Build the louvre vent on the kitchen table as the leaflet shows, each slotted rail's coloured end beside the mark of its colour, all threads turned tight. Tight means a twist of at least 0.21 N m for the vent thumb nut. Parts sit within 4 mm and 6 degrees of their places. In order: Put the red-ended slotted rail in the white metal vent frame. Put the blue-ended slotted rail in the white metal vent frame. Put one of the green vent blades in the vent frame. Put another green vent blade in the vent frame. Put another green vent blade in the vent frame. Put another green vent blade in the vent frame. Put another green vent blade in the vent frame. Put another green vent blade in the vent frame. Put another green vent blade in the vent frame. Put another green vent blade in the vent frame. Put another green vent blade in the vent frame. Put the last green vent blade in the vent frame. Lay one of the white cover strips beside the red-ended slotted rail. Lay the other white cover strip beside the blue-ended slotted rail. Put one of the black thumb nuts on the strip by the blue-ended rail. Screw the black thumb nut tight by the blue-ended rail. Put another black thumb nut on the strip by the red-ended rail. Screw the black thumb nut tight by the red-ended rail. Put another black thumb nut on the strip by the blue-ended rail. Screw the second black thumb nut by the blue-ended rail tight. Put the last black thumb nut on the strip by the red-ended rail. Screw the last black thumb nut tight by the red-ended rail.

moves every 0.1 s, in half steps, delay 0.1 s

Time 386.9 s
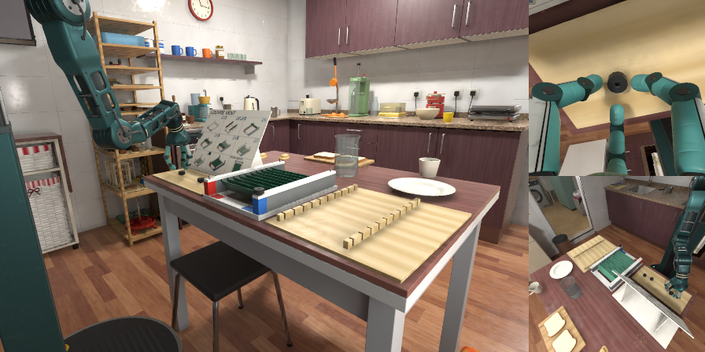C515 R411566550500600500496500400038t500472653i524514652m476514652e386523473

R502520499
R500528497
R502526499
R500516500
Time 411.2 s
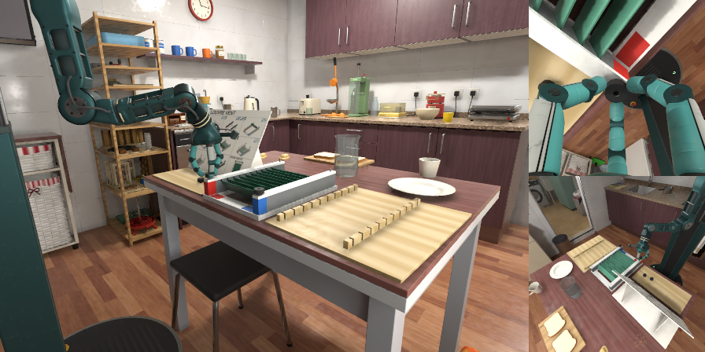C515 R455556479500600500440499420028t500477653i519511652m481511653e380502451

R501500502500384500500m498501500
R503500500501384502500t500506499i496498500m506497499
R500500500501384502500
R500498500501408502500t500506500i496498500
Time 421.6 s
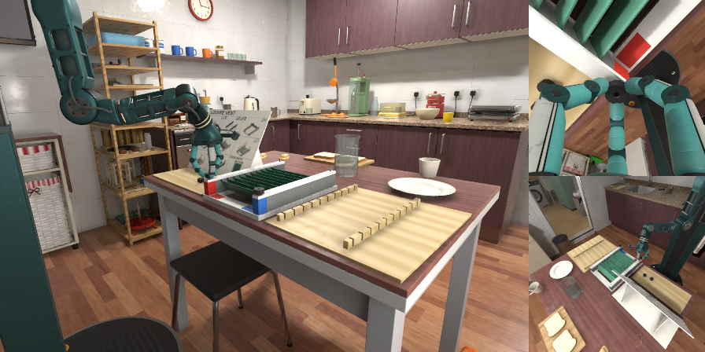C515 R455556479499600500434499425023t500480652i517510652m483510652e381502451

R500498500500498497500t500498500i502501500m498501500
R499500498499430498500t500498500i502501500m498501500
R500500500500396500500
R501500502500388500500t500499500
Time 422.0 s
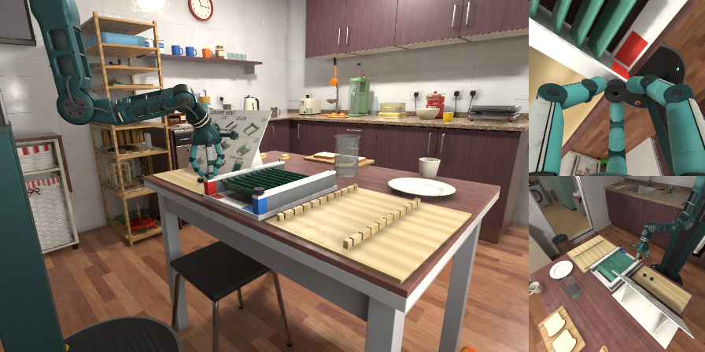C515 R455556479500600499442499419028t500477653i519511652m481511653e379502451

R501500502500384500500
R500500500501384502500t500503500i498499500m503498500
R500500500501384502500t500505500i496498500m505497500
R503498500501404502500t500505500
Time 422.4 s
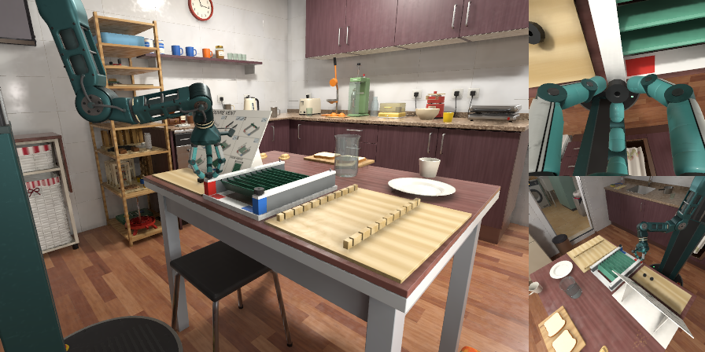C515 R455556479501600500518500402027t500478653i519511652m481511653e390501452

R503500500500482503500t500501500i501500500m502499500
R500500500498564501500t500504498i496497498m506497497
R499500498500608500500t500507496i492495495m511494494
R499500498500616500500t500510495i488493494m514492492
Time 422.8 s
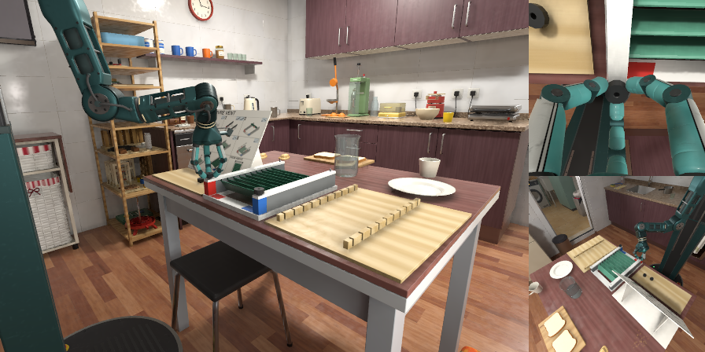C515 R455556479500600499517499401024t500480653i518510652m483510653e394500453

R500500500500616500500i489494495m512493494
R500498500499614498500t500507497i493496497m508495496
R500498500499610498500t500502499i498499499m502499499
R500498500500598497500t500499500i501501500m499500500
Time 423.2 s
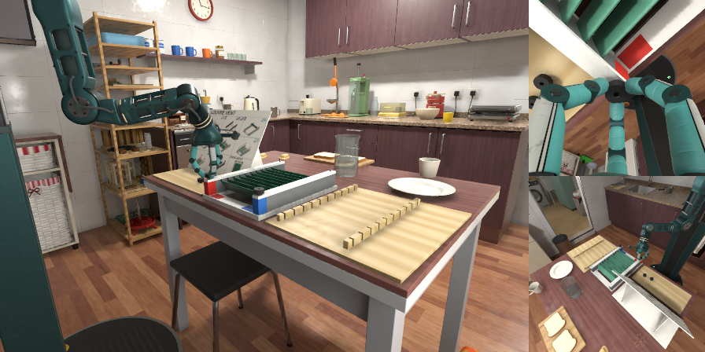C515 R455556479499600500441499420022t500480652i517510652m484509652e382502451

R500498500500532497500t500498500i502501500m499501500
R500498500500454497500t500498500i502501500m498501500
R500500500500404500500
R500502500500388500500t500499500
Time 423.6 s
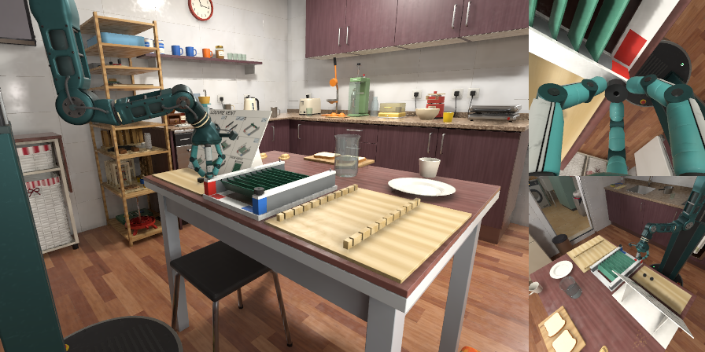C515 R455556479500600500436500423027t500477652i519511652m482511653e379502451

R503500500500386500500i499500500
R503498500500384500500t500501500i500500501m501499500
R501498502501384502500t500505500i497498501m505497500
R500500500500388503500
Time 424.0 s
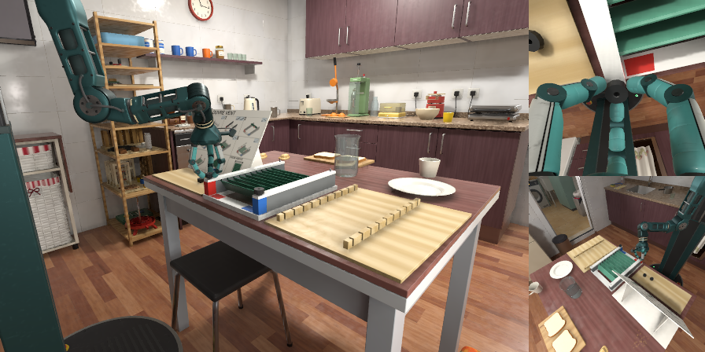C515 R455556479501600499510499401028t500477652i519511652m481511653e389501452

R500500500500450503500t500505500i496497500m501500500
R502500499500536503500t500502499i496498498m504498498
R500502500500596500500t500505497i492496496m509495495
R499500498500614500500t500508496i490494494m513492493
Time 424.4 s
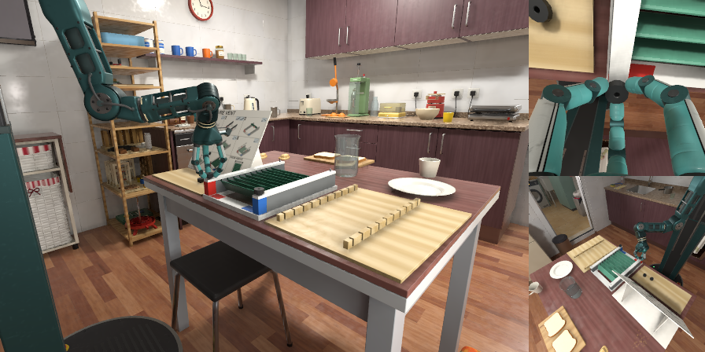C515 R455556479500600500525500403024t500480653i517510653m482510653e396500453

R497500500500616500500t500509496i489494495m514492493
R500500500500614500500t500508496i490495495m512493494
R500500500499612498500t500503499i496498498m505497498
R499500498499610498500t500499500i501500500m499500500
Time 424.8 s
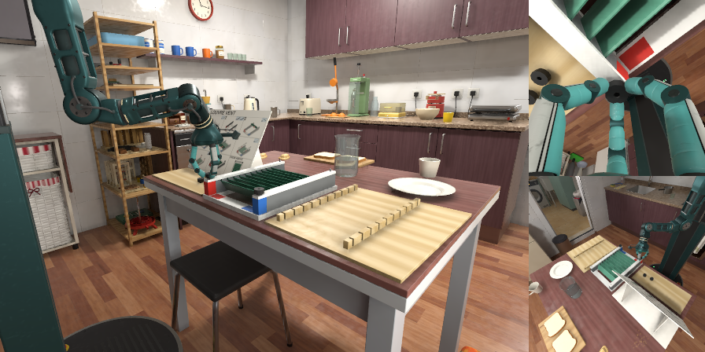C515 R455556479499600500447499415022t500480652i517510652m483510652e383502451

R500498500500562497500t500499500i501501500m499501500
R498500501500482497500t500498500i502501500m498501500
R500500500500420500500t500498500i502501500m498501500
R500500500500392500500
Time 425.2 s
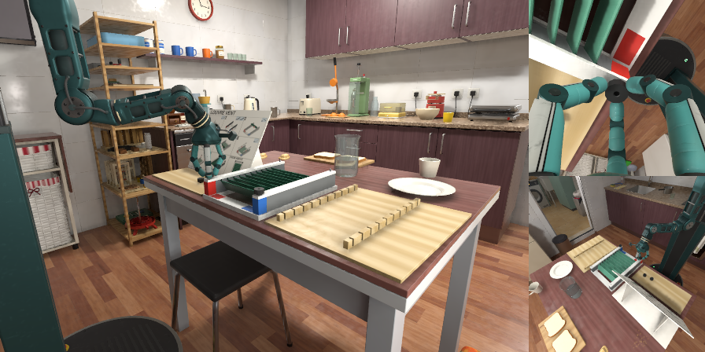C515 R455556479500600500430500429027t500478652i519511652m482511653e378502450

R503500500500384500500
R501500502500384500500m499501500
R500500500501384502500t500505500i496498500m505497500
R500498500501384502500
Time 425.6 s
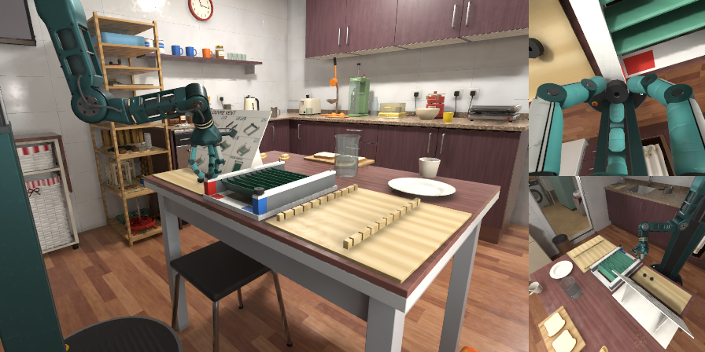C515 R455556479501600499502499400029t500477652i520511652m480512653e388501452

R502498499501418502500t500505500i496497500
R500500500500502503500t500502499i498499499m503499499
R500500500498576501500t500505498i494496497m507496496
R500500500500610500500t500509496i490494495m512493494
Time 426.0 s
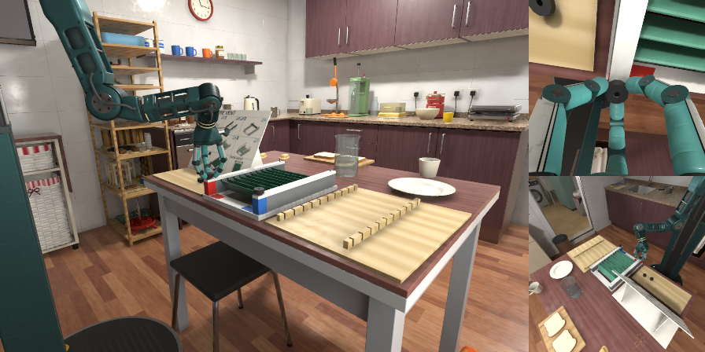C515 R455556479500600500532500405024t500479653i518510653m482510654e396500453

R500500500500616500500t500510495i489493494m513492493
R500500500500616500500
R500500500499614498500t500506498i493496497m507496497
R500498500499610498500t500501500i499499500m501499500
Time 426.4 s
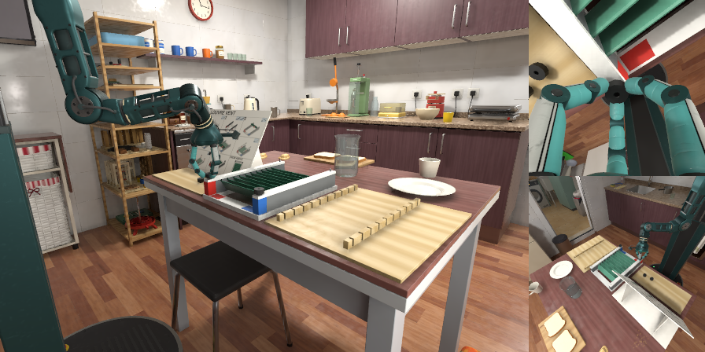C515 R455556479499600500454499411022t500480652i517510652m484509653e384502451

R500498500500588497500t500499500i501501500m499501500
R500500500500516497500t500498500i502501500m499501500
R500500500499442498500t500498500i502501500m498501500
R500500500500400500500t500497500i502501500m498501500
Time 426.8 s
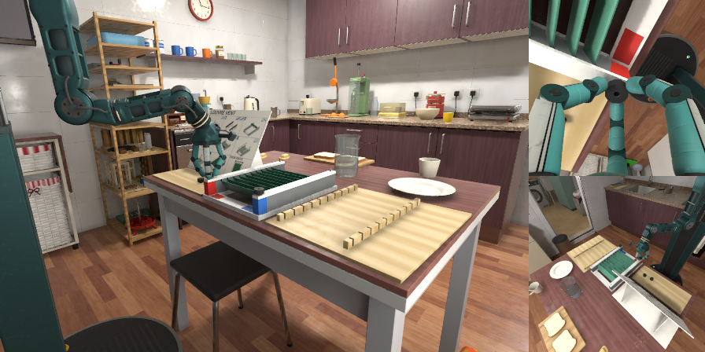C515 R455556479500600500426500433026t500478653i519511653m482511653e378502450

R500500500501388502500
R501500502501384502500t500499500m498501500
R501500502500384500500t500503500i498499500m504498499
R500500500501384502500t500506500i495497500m506496499
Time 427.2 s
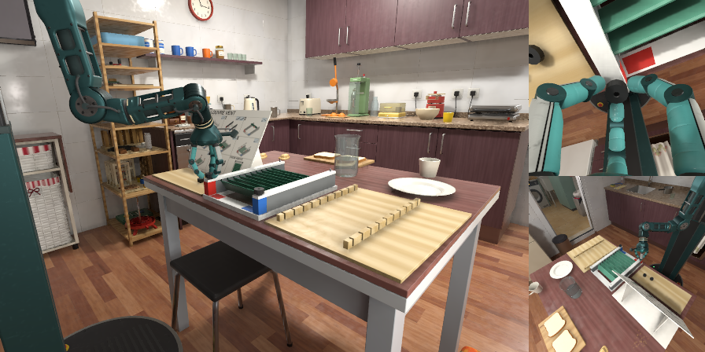C515 R455556479500600499484499401030t500476653i520512653m480511653e387501452

R500498500501388502500t500506500
R501498502501426502500i499500500m501499500
R501498502500468503500t500504498i495497497m506497497
R500500500t500507496i490494495m511494494
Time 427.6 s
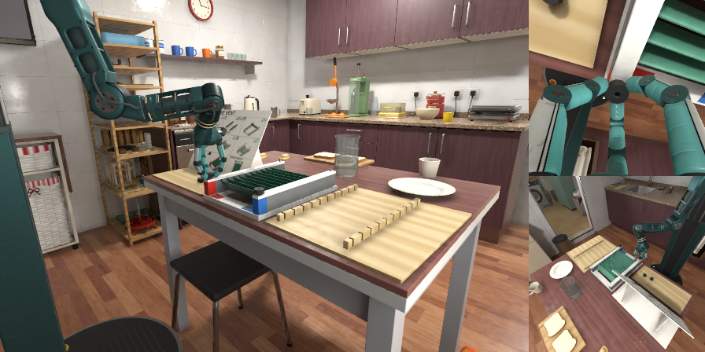C515 R455556479501600500554500416025t500480654i518511653m482510654e398499454

Rt500510495i487493493m515492492
R500498500500506500500
R500498500499540498500t500509496
R500498500499582498500t500506497i492496496m509495495
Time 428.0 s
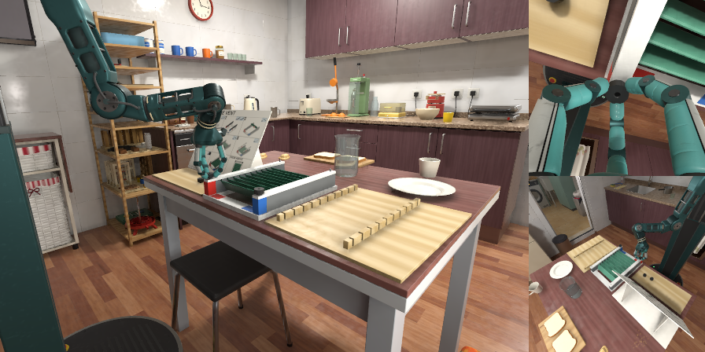C515 R455556479500600500552500415022t500480653i517510652m483510653e399499454

R500498500500608500500i492496496
R500498500502616499500i491495496m510495495
R500498500502616499500t500508497i490495496m511494495
R500498500499614498500t500507497i491495496m510495495
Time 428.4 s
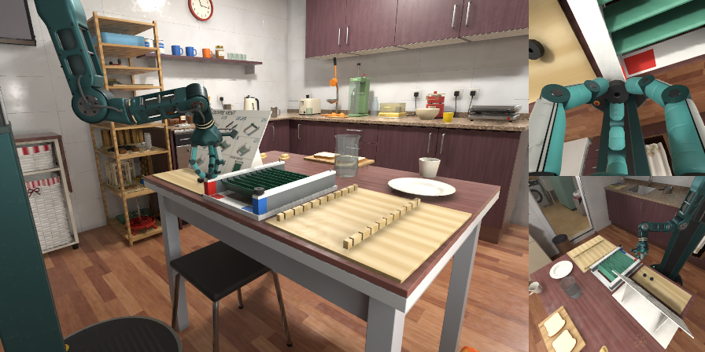C515 R455556479499600500480500402023t500480652i517510652m483510652e388501452

R499498498499612498500t500502499i497498499m504498499
R499498498499606498500t500499500i501500500m499500500
R500498500502546499500t500499500i501501500m499501500
R500500500502468499500t500498500i502501500m498501500
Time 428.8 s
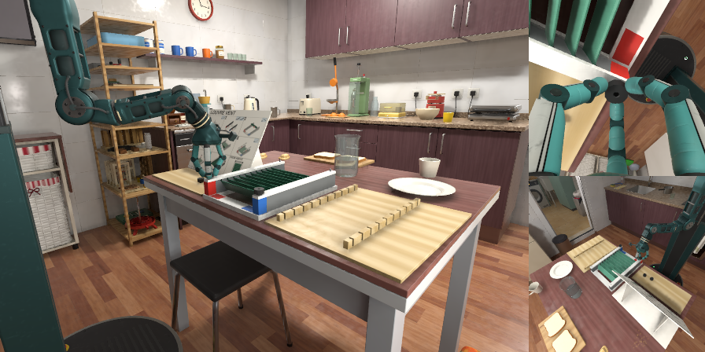C515 R455556479499600499423499436024t500479653i517510653m483510653e378502450

R500500500500410500500i502501500
R500500500500390500500t500498500
R501500502500386500500
R501500502501384502500m499501500
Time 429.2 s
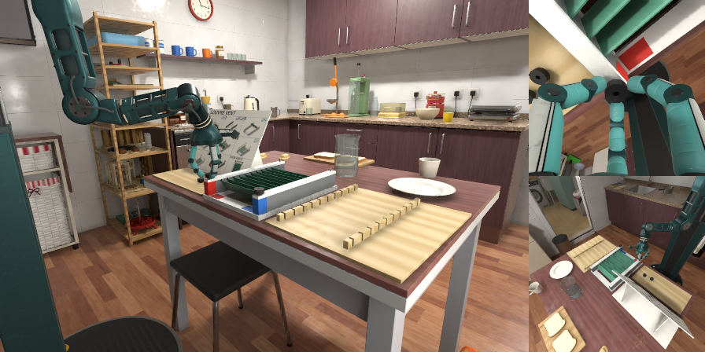C515 R455556479500600499466500406029t500477653i520512653m481511653e382502451

R500500500501384502500t500506500i495497500m506497500
R500500500501384502500t500506500
R500500500501432502500t500506500
R500500500500518503500t500502499i496498498m504498498
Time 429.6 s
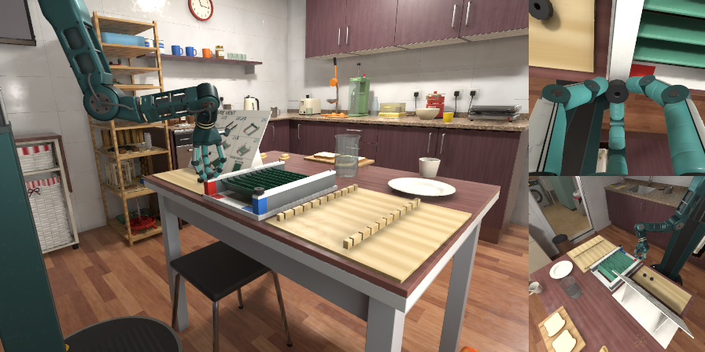C515 R455556479501600500543500410025t500479653i518511654m482510654e395500453

R500500500498588501500t500506497i492495496m509495495
R500500500498612501500t500509495i488493493m514492492
R500500500500616500500t500510495m514492492
R500500500499616498500
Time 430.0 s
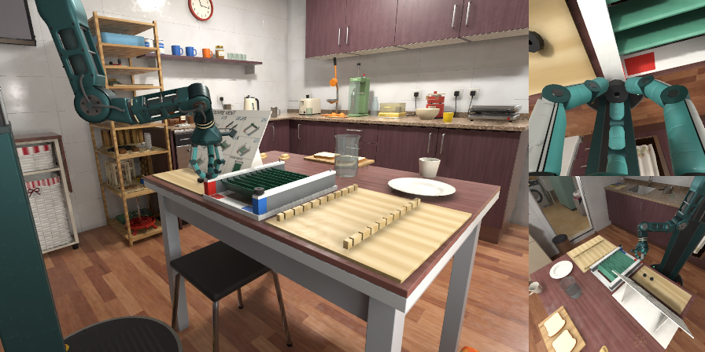C515 R455556479499600499489499401022t500480653i517510653m483510653e390501452

R500500500500614497500t500505498i494497497m507496497
R500498500500610497500t500500501i500500501m500500501
R500498500500576497500t500499500i501501500m499501500
R500500500499498498500t500498500i502501500m499501500
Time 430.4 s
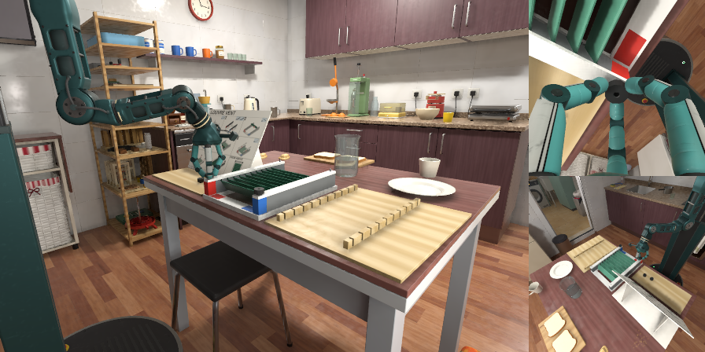C515 R455556479500600500422500437025t500479653i518510653m482510654e379502451

R499502498500430500500t500498499i502501499m498501499
R500500500500394500500t500497500i503501500m498501500
R501500502501386502500t500497500m498501500
R501500502501384502500t500498500m498501500
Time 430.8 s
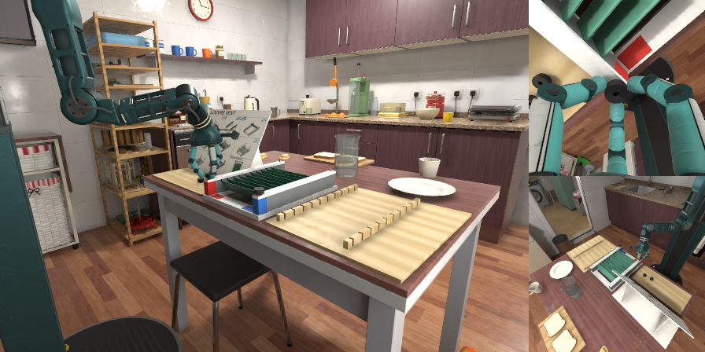C515 R455556479500600499459499409029t500476653i520512653m481511653e381502451

R500500500501386502500t500504500i497498500m505497499
R500498500501386502500t500506500i495497500m506496499
R500498500501404502500
R501498502500482500500t500503500i499500500m501500500
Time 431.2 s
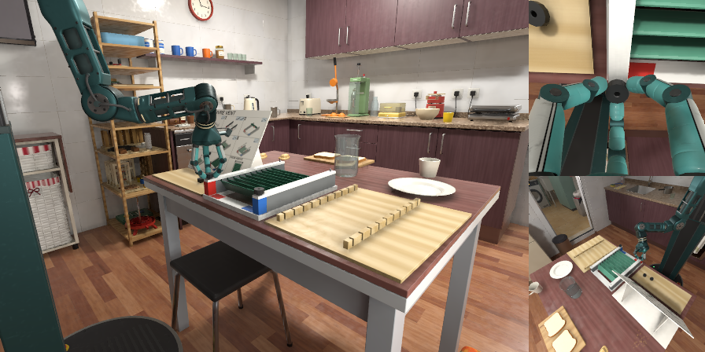C515 R455556479501600500537500407025t500479653i519511653m482510653e394500453

R500500500498564501500t500504498i495497497m506496497
R500500500498608501500t500508496i490495495m511494494
R499500498500616500500t500510495i488493494m515491492
R500500500500614500500m514492493
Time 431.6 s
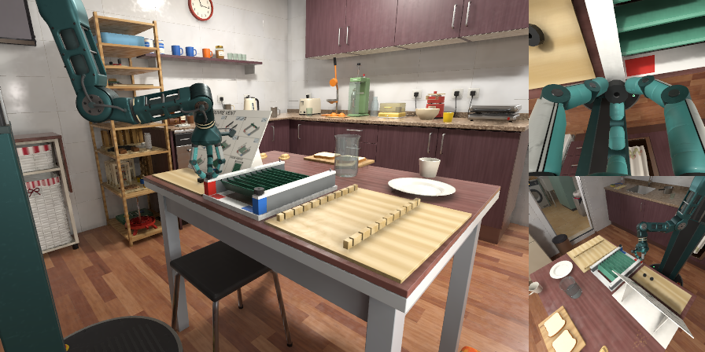C515 R455556479500600499496499400023t500480653i517510652m483510653e391501452

R500500500500614500500t500506497i492496496m509495495
R500498500499612498500t500502499i498499499m502499499
R500498500500598497500t500499500i501500500m499501500
R498498501500530497500t500499500i502501500m499501500
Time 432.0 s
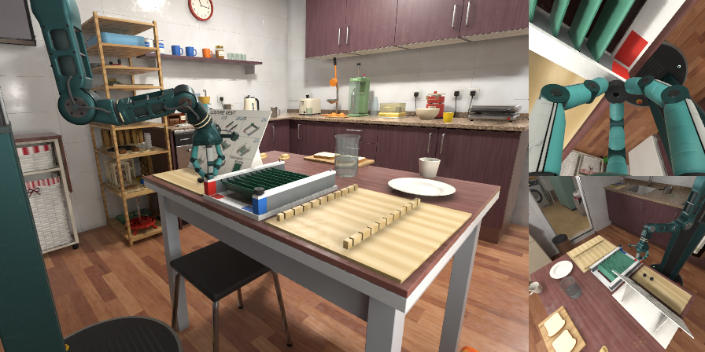C515 R455556479499600500426499432023t500480652i517510652m483510653e380502451

R498500501500454497500t500498500i502501500m498501500
R500500500500404500500t500497500i502501500m498501500
R500500500500388500500
R503500500500384500500
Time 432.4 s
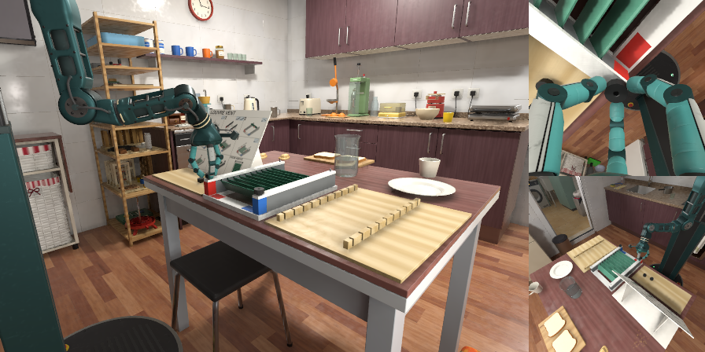C515 R455556479500600499452500412029t500477653i520511652m481511653e380502451

R501500502501384502500t500501500i499499500m502499500
R501500502501384502500t500505500i496497500m505497500
R500498500501386502500
R500498500500450503500t500505500i495497500m503498499
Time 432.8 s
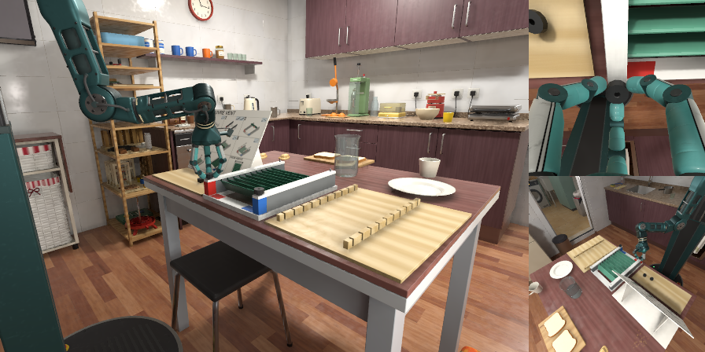C515 R455556479501600500521500402027t500477653i519511653m481511653e393500452

R502500499500538503500t500502499i497498498m504498498
R500500500498596501500t500505497i493496496m509495495
R497500500500614500500t500508496i490494494m514492493
R497500500500616500500t500510496i489494494m514492493
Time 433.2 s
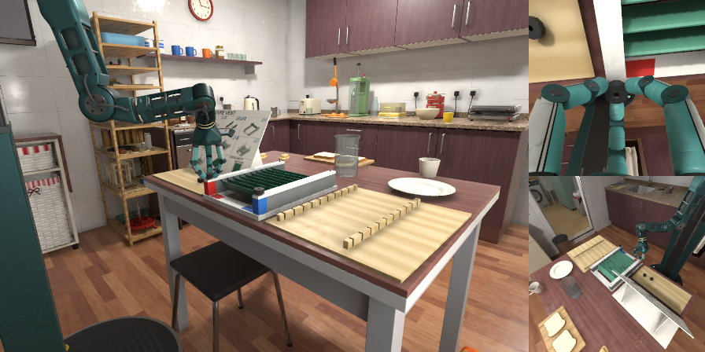C515 R455556479500600499504499400023t500480652i517510652m483510653e392500452

R500498500500616500500t500508497i490494495m512493494
R500498500499612498500t500504499i495497498m505497498
R498498501499608498500t500499500i501500500m499500500
R498498501500562497500i501501500m499501500
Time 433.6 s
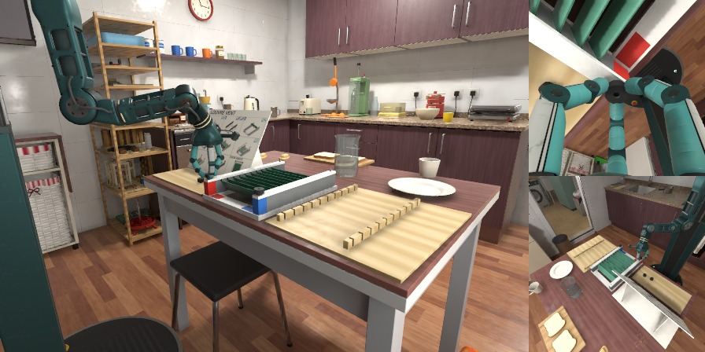C515 R455556479499600500431499427023t500480653i517510652m483510653e381502451

R500500500500482497500t500498500i502501500m498501500
R499500498499420498500t500498500i502501500m498501500
R500500500500392500500
R501500502500386500500t500499499
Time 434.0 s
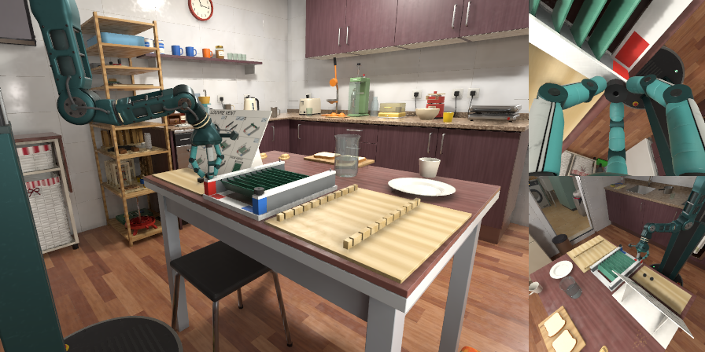C515 R455556479500600499445500417028t500477653i519511652m481511653e379502451

R503500500500384500500m498501500
R502500499501384502500t500505500i496497500m505497499
R500500500501384502500t500504501
R500500500501418502500i495497500
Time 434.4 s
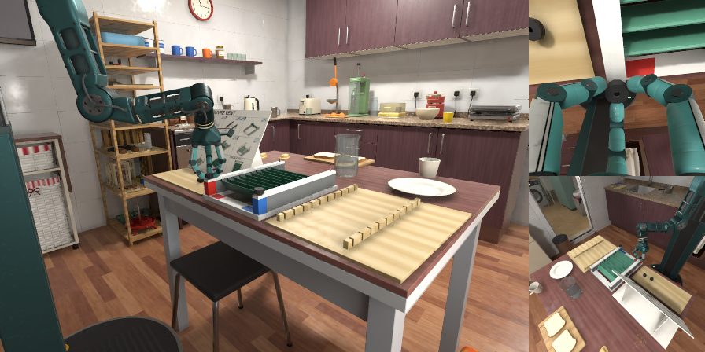C515 R455556479501600500522500403026t500479652i519511653m482511653e391501452

R500500500500500503500t500501499i498499499m502499499
R500500500498576501500t500505497i493496496m507496496
R500500500498612501500t500509496i490494494m511493494
R497500500500616500500t500510496i489493494m513492493
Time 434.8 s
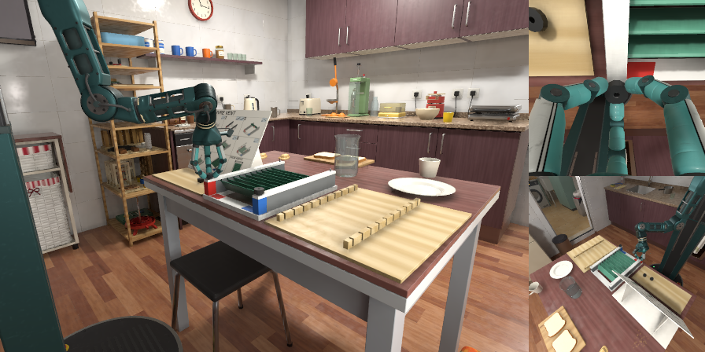C515 R455556479500600500523500403024t500479652i517510653m482510653e394500453

R498500501500616500500t500509496m512493494
R498498501499614498500t500505498i494496497m507496497
R498498501499612498500t500501500i499499500m501500500
R500498500500600497500t500499500i501500500m499501500
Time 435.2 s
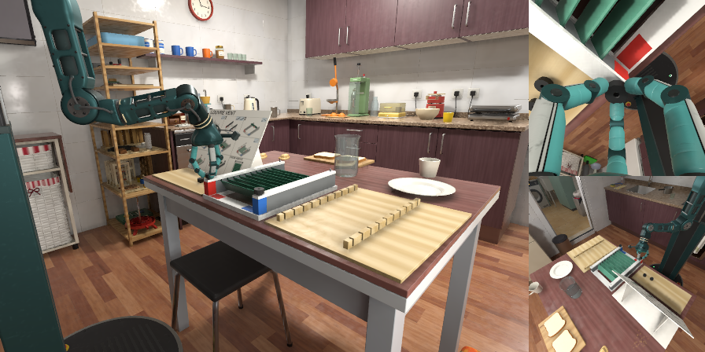C515 R455556479499600499438499422023t500480652i517510652m483510652e381502451

R500498500500560497500t500498500i501501500m498501500
R500500500500524497500t500498500i502501500m498501500
hold
Rt500499500
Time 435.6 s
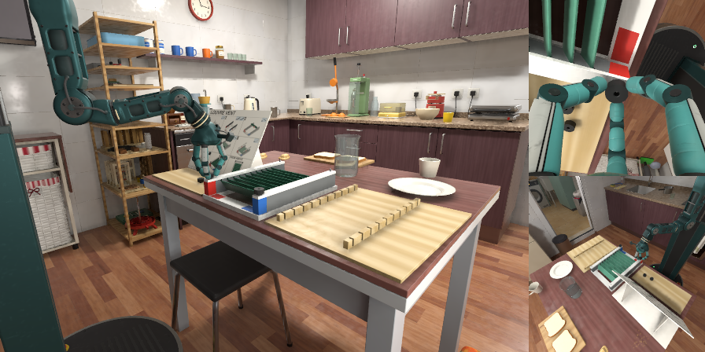C515 R455556479500600500413500450027t500478653i519511653m481511653e377502450

R500500500500490500500m499501500
R500500500498454501500i501501500
R500500500498418501500
R500500500500396500500
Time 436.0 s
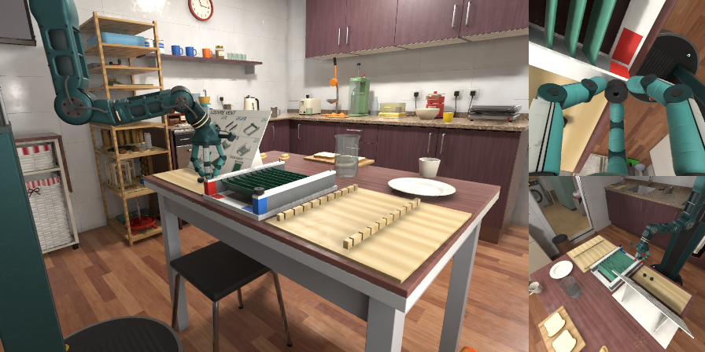C515 R455556479500600499425499434029t500477653i520511653m480512653e378502450

R502500499502386499500
R503498500502384499500
R503498500501384502500t500502500i498499500m502499500
R500500500500384503500t500505500i495497500m505497500
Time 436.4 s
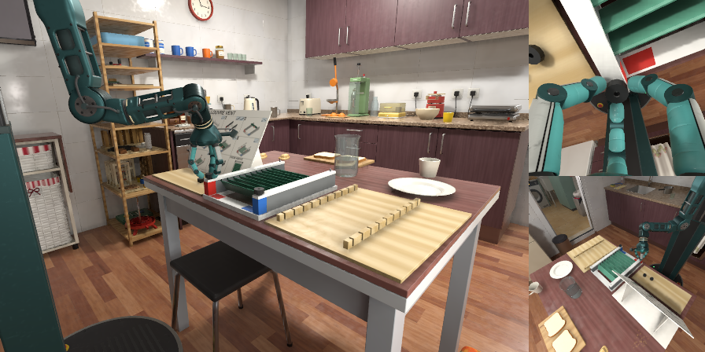C515 R455556479501600500484500401030t500477653i520512653m480512653e386501452

R500500500500394503500t500505500
R500500500500466500500t500501500i498499500m505497500
R500500500500552500500t500503499i496497498m504498498
R499500498500604500500t500506497i492495496m508495495
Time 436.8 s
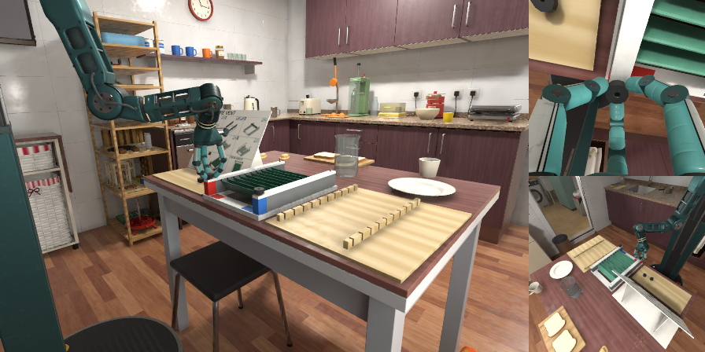C515 R455556479500600500539500408025t500479653i518510653m482510654e397499453

R499500498500616500500t500510496i488493494m512493493
R500500500500616500500t500510495i487493493m512493493
R500500500500616500500t500508497i490494495m509495496
R500500500499612498500t500503499i497498499m503498499
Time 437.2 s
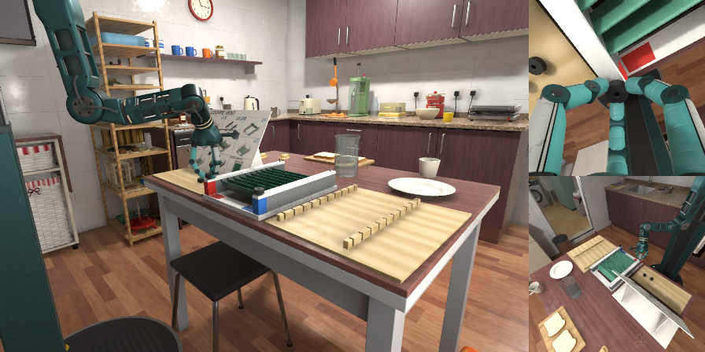C515 R455557479499600500461499408022t500481652i517510653m483510652e385501452

R499498498499606498500t500499500i501500500m499500500
R500498500500548497500t500498500i502501500m499501500
R500500500500466497500t500498500i502501500m498501500
R500500500499410498500t500498500i502501500m498501500
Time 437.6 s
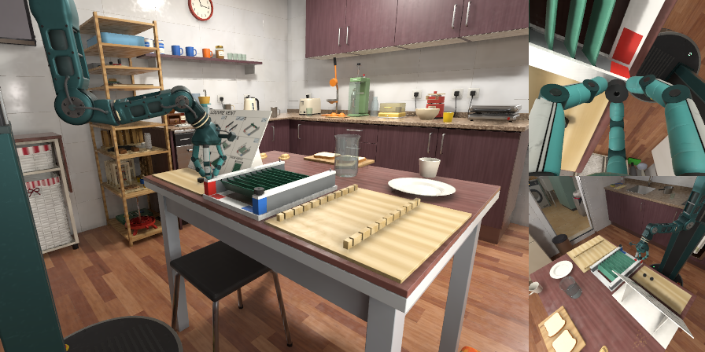C515 R455556479500600500422500438026t500478653i519511653m482511653e378502450

R502500499500390500500t500498500i502501500
R503500500500386500500
R503500500500384500500
R500500500501384502500t500506500i495497500m505497500
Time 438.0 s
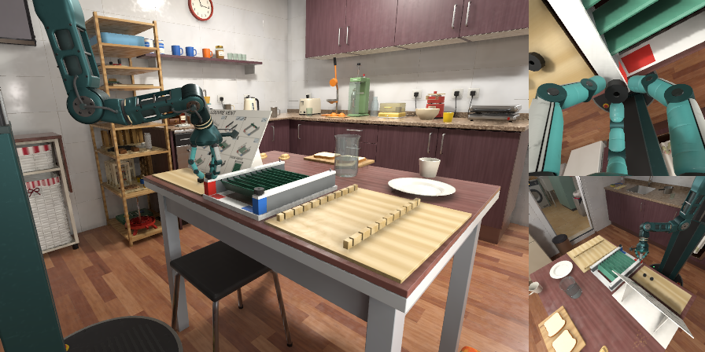C515 R455556479501600499486499401030t500476653i521512653m480511653e385501452

R500498500501384502500
Rt500506500i495497500m505497500
R502500499498518501500t500502499i497498499m503498499
R500500500498588501500t500505497i493496496m508496496
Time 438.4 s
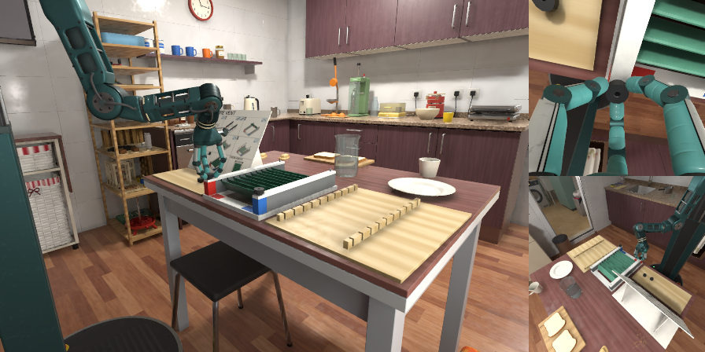C515 R455556479501600500544500410024t500480654i518510654m482510654e397499453

R499500498500614500500t500509495i489494494m512493493
R500500500500616500500t500511495i487493493m514492492
R500500500500616500500m513493493
R500498500500614500500t500505498i494496497m506496497
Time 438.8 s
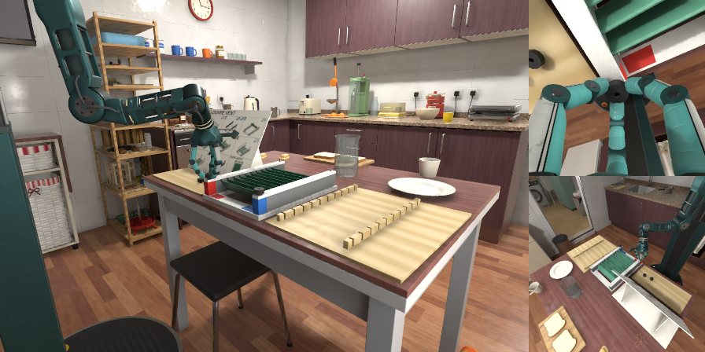C515 R455557479499600499468499405022t500480652i517510653m484509653e386501452

R499498498500608497500t500499500i500500501m500500501
R500498500500576497500t500499500i501501500m499501500
R500498500500500497500t500498500i502501500m499501500
R500500500500430500500t500498500i502501499m498501499
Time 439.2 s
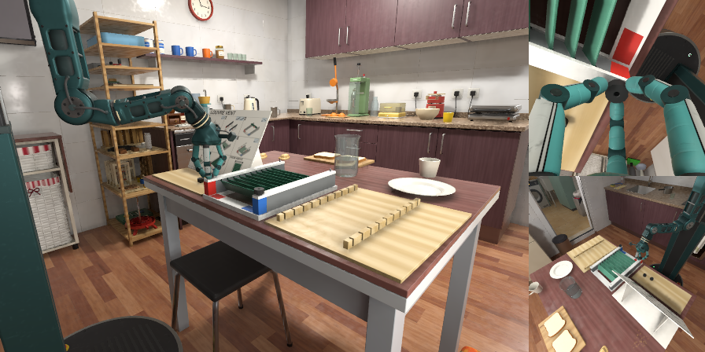C515 R455556479500600500419500441025t500479653i518511653m482510654e378502450

R500502500500394500500t500497500i502501500m498501500
R503500500500386500500i502501500m498501500
R500500500500384500500t500499500m498501500
R500500500500384500500t500505500i496498500m504498500
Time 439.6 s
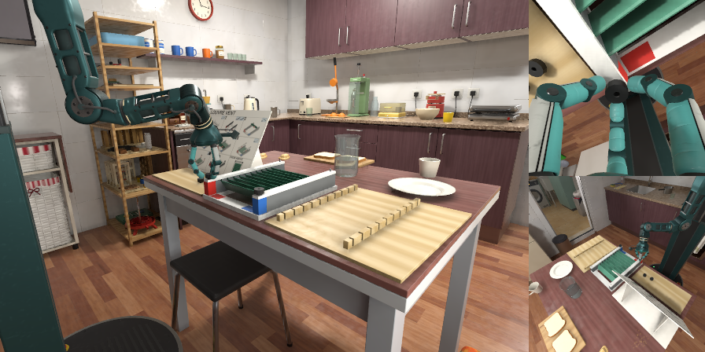C515 R455556479500600500478500402030t500476653i520512653m480511653e384502451

R500500500501384502500t500506500i495497500m505497500
R503498500501406502500t500506500
R500498500500484503500t500502499i498499499m502499499
R500500500498564501500t500505497i494496496m507496496
